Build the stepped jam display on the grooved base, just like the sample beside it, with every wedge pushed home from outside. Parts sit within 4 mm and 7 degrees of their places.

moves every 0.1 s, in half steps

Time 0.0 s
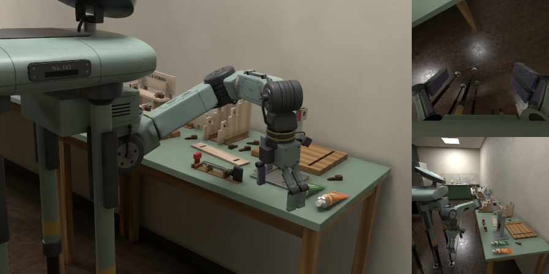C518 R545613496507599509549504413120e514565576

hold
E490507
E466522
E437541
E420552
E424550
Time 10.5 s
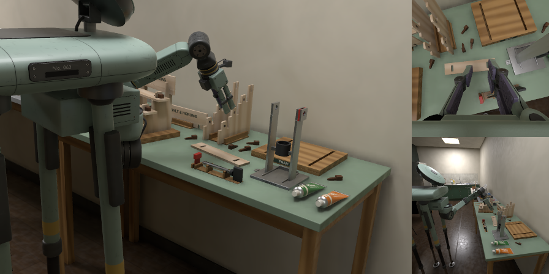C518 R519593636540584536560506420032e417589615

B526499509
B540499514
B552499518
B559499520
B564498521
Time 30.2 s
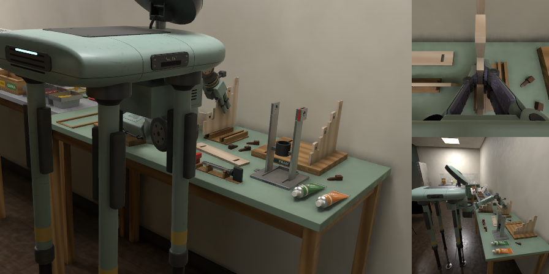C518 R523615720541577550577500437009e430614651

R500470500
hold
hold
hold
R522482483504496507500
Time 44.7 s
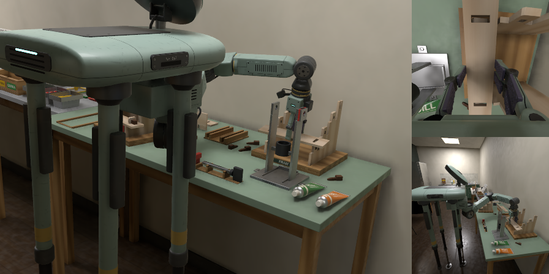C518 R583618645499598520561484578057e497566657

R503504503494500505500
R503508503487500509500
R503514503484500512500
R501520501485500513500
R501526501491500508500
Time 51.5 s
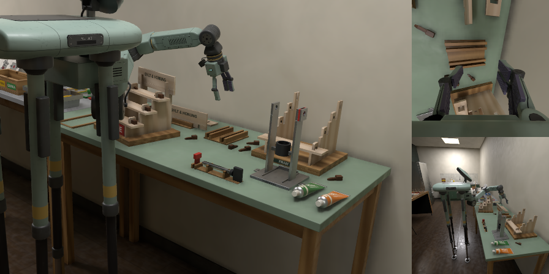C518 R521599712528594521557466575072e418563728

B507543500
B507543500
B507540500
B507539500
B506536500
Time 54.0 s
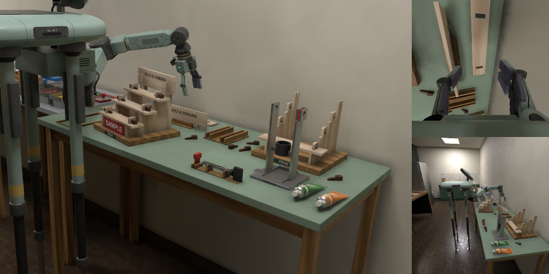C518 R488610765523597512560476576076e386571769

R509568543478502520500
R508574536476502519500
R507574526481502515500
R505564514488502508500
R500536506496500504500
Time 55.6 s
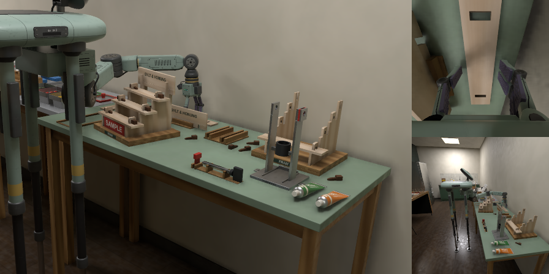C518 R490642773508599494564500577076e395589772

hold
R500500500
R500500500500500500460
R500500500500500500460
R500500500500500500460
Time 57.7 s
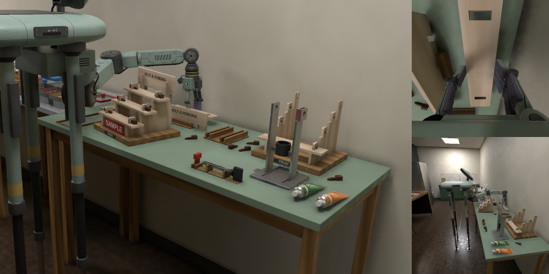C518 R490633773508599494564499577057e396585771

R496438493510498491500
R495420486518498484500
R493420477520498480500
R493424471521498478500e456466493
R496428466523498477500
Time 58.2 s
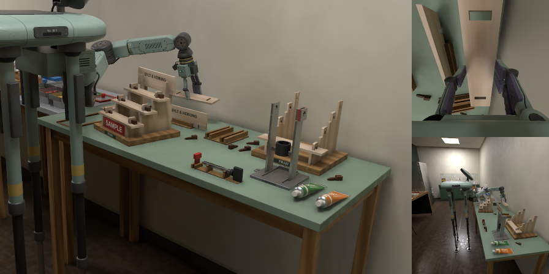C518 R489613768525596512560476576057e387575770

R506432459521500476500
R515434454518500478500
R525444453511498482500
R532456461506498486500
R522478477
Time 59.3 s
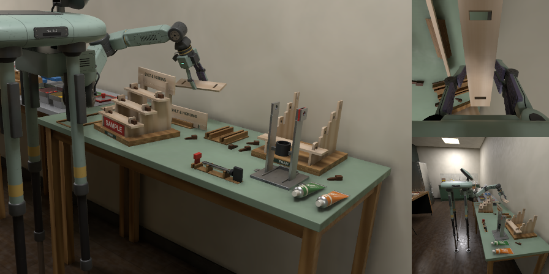C518 R494599757540589523554457573057e386566767

B499495500
B497491500
B496487500
B495483500
B495479500
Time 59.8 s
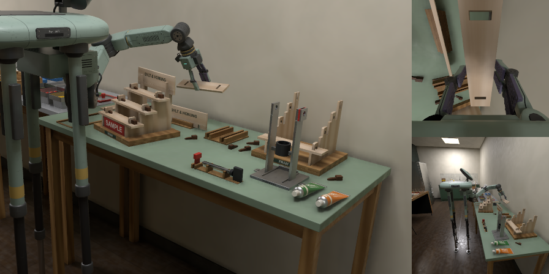C518 R498599752540589523554457573057e389566762

B494475500
B493472501
B491469501
B491466500
B490463500
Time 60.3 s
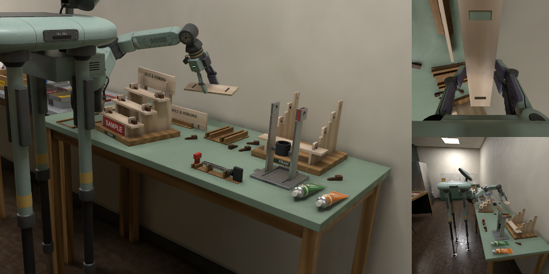C518 R508599739540589523553457573057e398566750

B490461500
B489460501
B489458501
B489456501
B489455500
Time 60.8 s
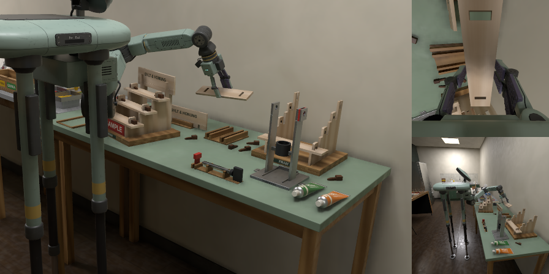C518 R522599720539589523553457573057e411566732

B488455500
B488455500
B488455501
B488455501
B488454501
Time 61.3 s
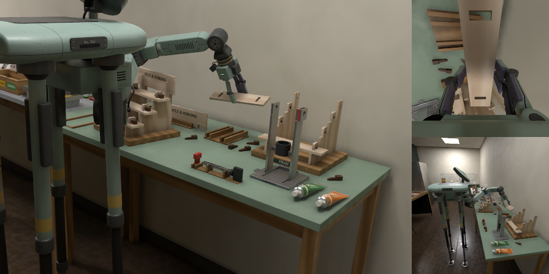C518 R537599701539589523553457573057e426566712

B489457500
B489458500
B489460500
B489461500
B490463500
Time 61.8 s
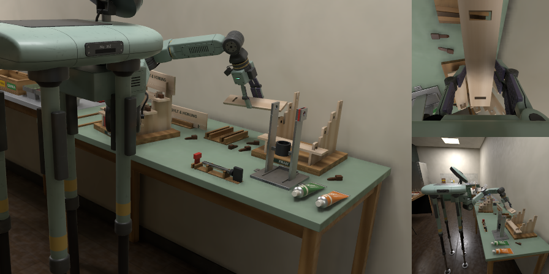C518 R550599683539589523553457573057e440566694

B492467501
B493470501
B493472500
B493476500
B494479500
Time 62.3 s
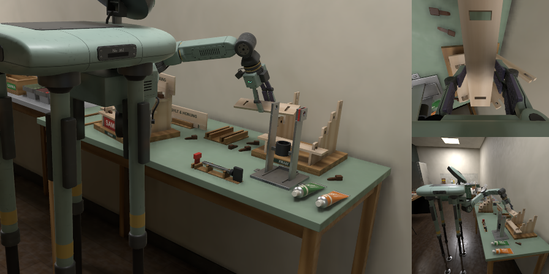C518 R559599671539589523553457573057e450566681

B496484500
B497487500
B498491500
B498495500
hold
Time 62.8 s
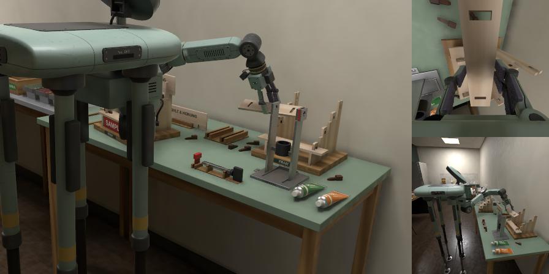C518 R562599667539589523553457573057e453566676

hold
hold
hold
hold
R525490486497500500500e538516504
R551484471494502502500e572518500
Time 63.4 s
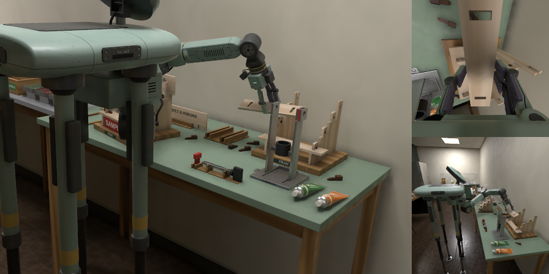C518 R564598666540589523553458574057e456567676

R576488465490502509500e599506488
R587496469486502515500
R589508474485502519500
R583520480486502520500
R566532487489502521500
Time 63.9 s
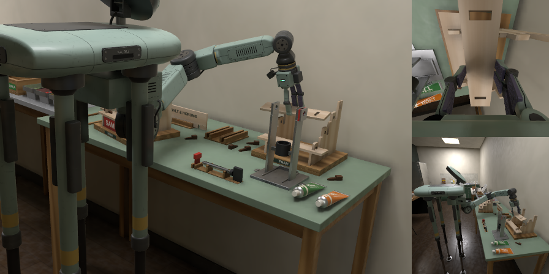C518 R585599659526596510560476577057e485568669

R546536492493500517500
R523526496497500508500
hold
hold
R500498500500500500500
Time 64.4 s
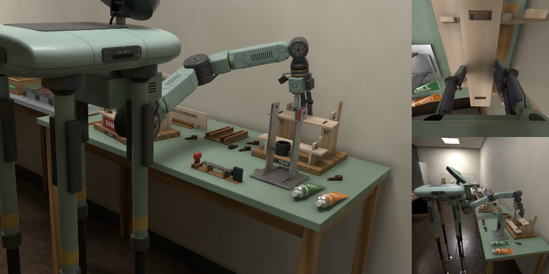C518 R591604657518598507561483577057e494570665

hold
hold
hold
R499504501
R500510503
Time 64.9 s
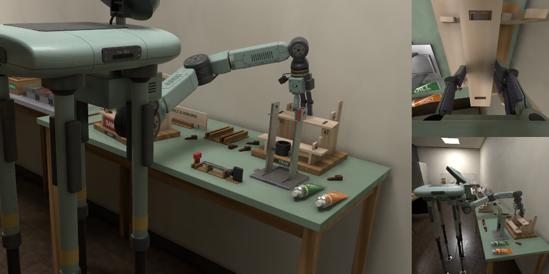C518 R592604658518598507562483577057e495570665

R500514503
R501512501
hold
R500502500
R500502503
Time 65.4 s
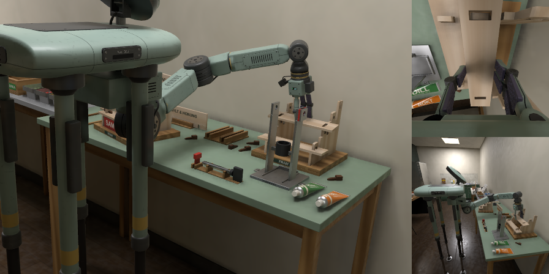C518 R592607658518598507561483577057e494571665

R501502504499500501500
R503504503493500507500
R503508503487500509500
R501514501484500512500
R501520501485500513500
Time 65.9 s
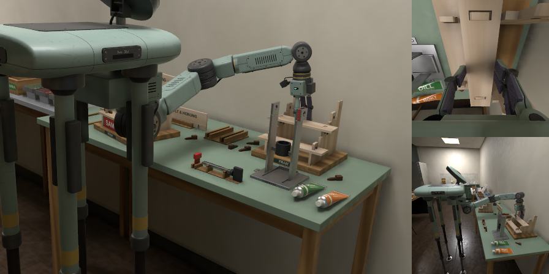C518 R592609659511599496562496578057e498573664

R501526499491500508500
R500528500
R499522501
R500514500
hold
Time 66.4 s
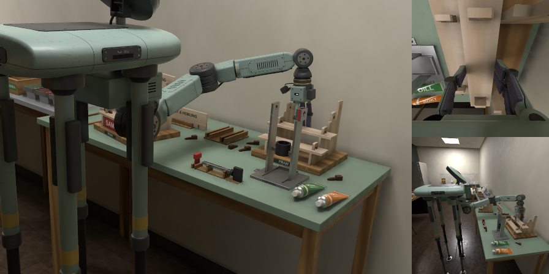C518 R592614659508599494562500578058e500576664

hold
hold
R500502500500500500511
hold
hold
hold
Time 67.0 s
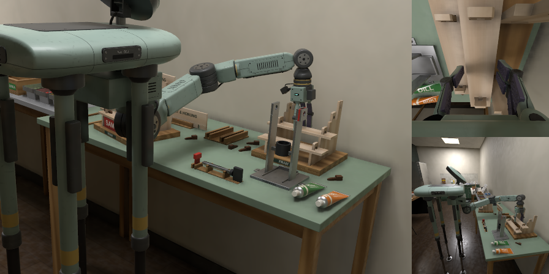C518 R592615659508599494562500578069e500577664

R500488500
R500468500
R500452500
R500450500
R500462500
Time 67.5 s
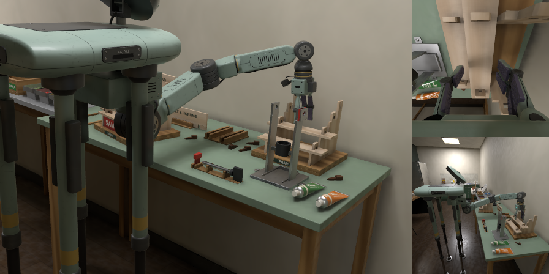C518 R592606659508599494562500578069e501573662

R500482500
R500496500
hold
hold
hold
R490478509506508495500
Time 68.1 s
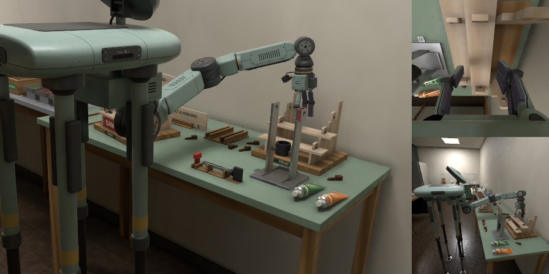C518 R592604659508599494562500578069e501571661

R478456520512516489500
R461448534516522485500
R449460545518524484500e424488541
R437472553519526486500
R430480557521526487500
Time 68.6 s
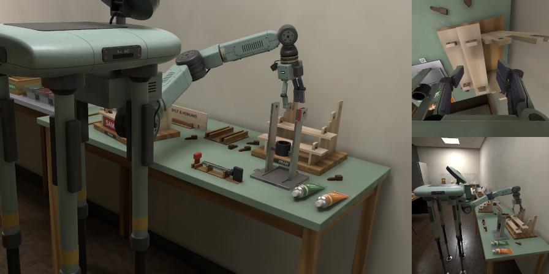C518 R581594668521598506575480563069e485567669

R426486558522526491500
R423492560522526494503
R415496564523526499500
R414500563523524501500
R416504559521524503500e414516514
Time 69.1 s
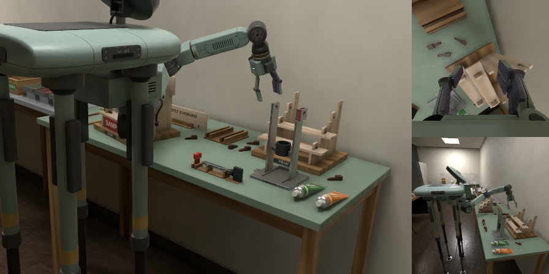C518 R560592684528594520586466539072e459567676

R417508560518524505500e417520512
R424508553517520507500e430516506
R436506543514516507500
R465504523507510505500
R490502509
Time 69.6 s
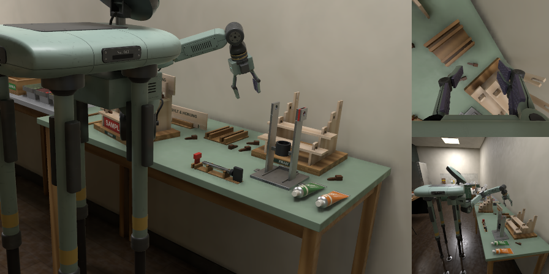C518 R543593696529592527592465519072e442571678

hold
hold
hold
B500502500
B501506500
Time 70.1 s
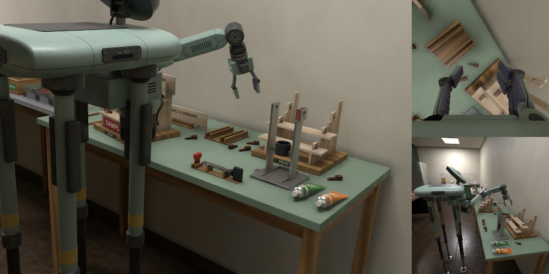C518 R543593696528592527592466519072e442571678

B502511500
R499500501 B503516500
B504520499
B505524499
B506527499
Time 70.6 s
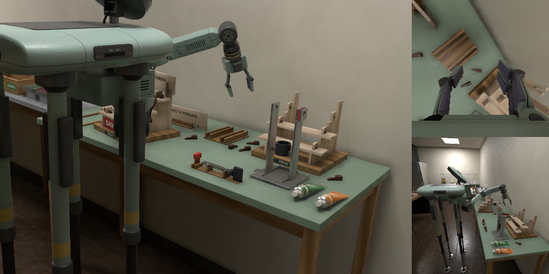C518 R536593704528592527592466519072e436571685

B506531499
B507534499
B507537499
B508539499
B508541499
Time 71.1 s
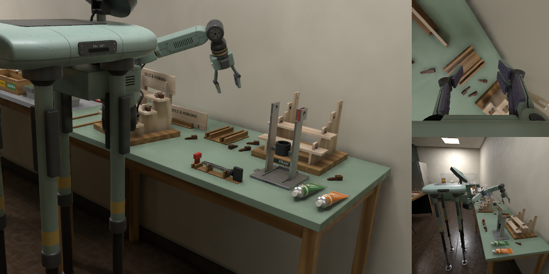C518 R524593718528592527592466519072e425571699

B509543499
B509545499
R499500501 B509544499
B509545499
B509545499
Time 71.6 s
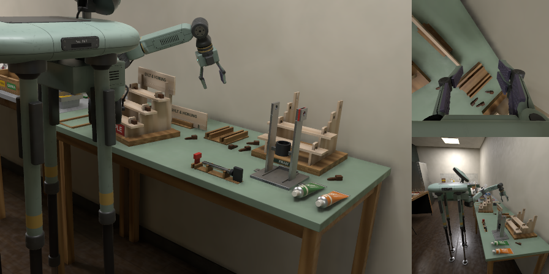C518 R509593736529592527592466518072e410571717

B509545499
B508543499
R501500499501500501500 B508542499
B508540499
B508538499
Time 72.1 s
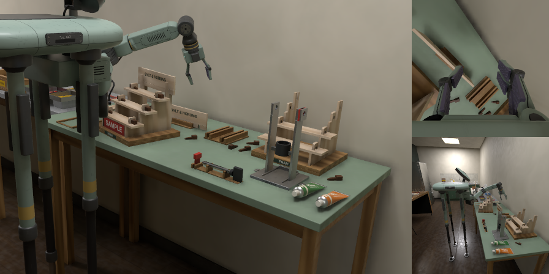C518 R495593753528592527592466518072e395571734

B507535499
B506531499
B506528500
B505525500
B504521500
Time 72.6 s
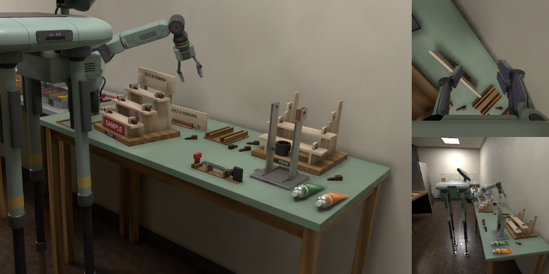C518 R486593764528592527592466518072e385571747

B503516499
B502512499
B502507500
hold
hold
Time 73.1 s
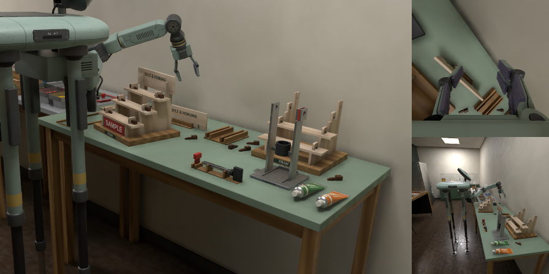C518 R483593768528592527592466518072e382571751

hold
hold
hold
hold
hold
R468506521507508505500
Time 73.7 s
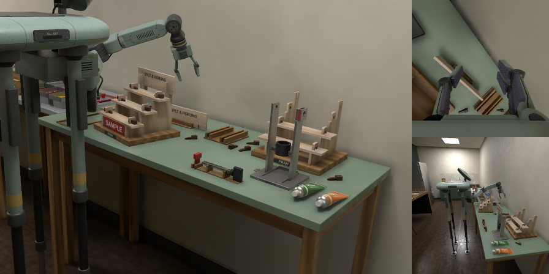C518 R483593768528592527593466518072e382571751

R436512545511516509500
R414516560512522513500
R409518561512524516503
R405524562511524517500
R402526562511524517500
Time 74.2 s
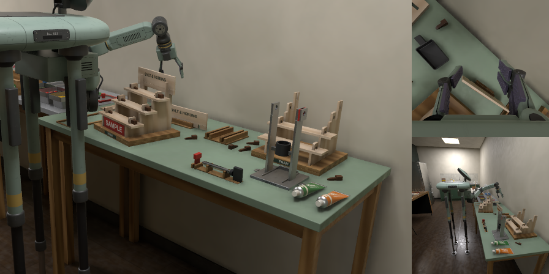C518 R462598782523592532597477497075e365575750

R401528561508524520500
R405530559505524520500e445526488
R407532558501526518500
R407534555499526517500
R404536555498524518500
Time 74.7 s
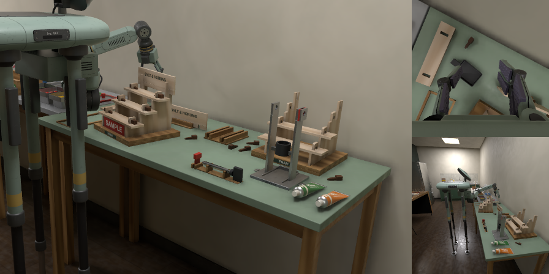C518 R437606797516594531596493473075e350582746

R405540554496526517500
R410544552492526515500
R408548551491526514500
R408554551488528511500
R414558546487530509500
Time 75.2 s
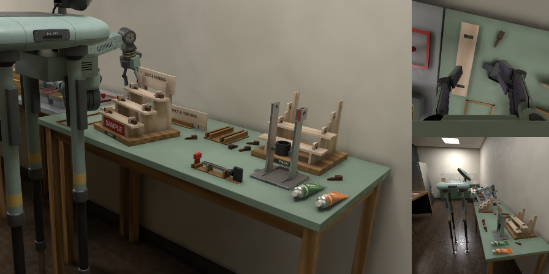C518 R412618811510597521587501451075e342588743

R432566535487528506500
R449564525488526505500
R474542513493516504500
R493514504
R501500499
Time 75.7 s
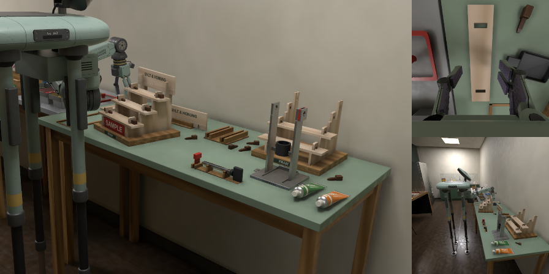C518 R401630817509599510577500436075e341593743

hold
hold
hold
R503522503
R504542504500500497500
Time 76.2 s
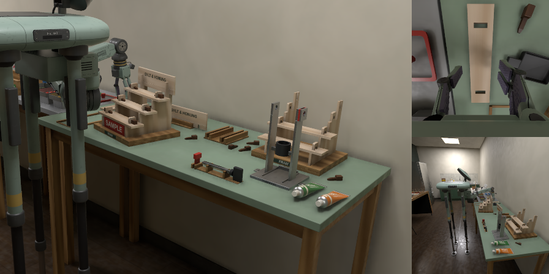C518 R401633817509599511577500437075e341594743

R504548504e496534501
R500536503
R500532500
R500530500
R500518500
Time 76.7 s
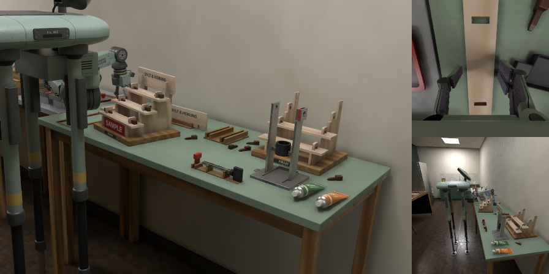C518 R402642817510599511577499437075e340600743

R500506500
hold
R500500500500500500460
R500500500500500500460
R500500500500500500460
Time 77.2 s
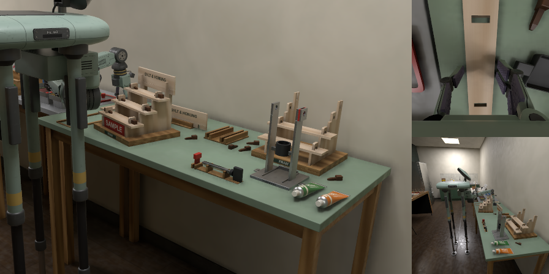C518 R402642817510599511577499437065e340601743

R500500500500500500460
R500500500500500500460
R500500500500500500490
R500500500500500500490
R500500500500500500490
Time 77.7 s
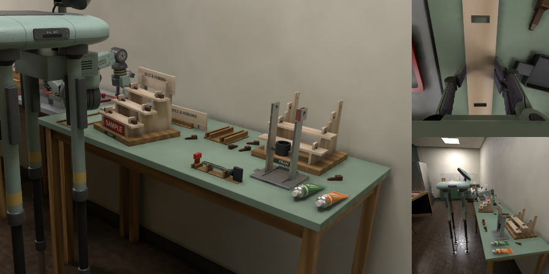C518 R402642817510599511577499437058e340601743

R500496500
R500482500
R500466500
R500456500
R500460500
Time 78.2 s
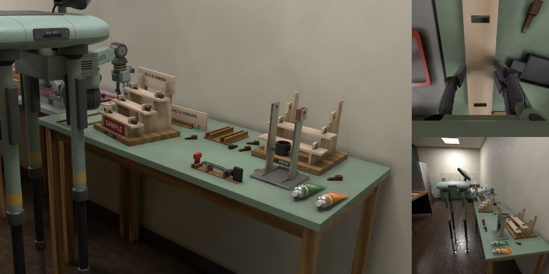C518 R402636817510599511577499437057e340598743

R500476500
hold
hold
hold
R509466495507508502500
R517432489515514502500
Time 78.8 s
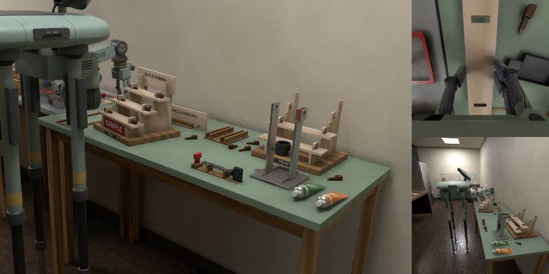C518 R402631817510599512576500435057e340595743

R531414477521520502500
R542418469522524504500
R553424463522526504500
R561426458522528504500
R565432452521528502500e510474499
